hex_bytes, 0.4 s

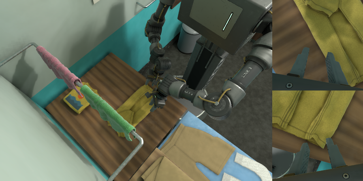R 69 1063 599, -31 95 -8, -95 -31 6, 34. L 72 1021 417, -35 92 -18, -8 16 98, 34. Base. Camera 1882, -2 89 46, 100 2 0

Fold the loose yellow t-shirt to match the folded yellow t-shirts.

7D582084886F84F541B0F6F993078773F874A8BB04800800800
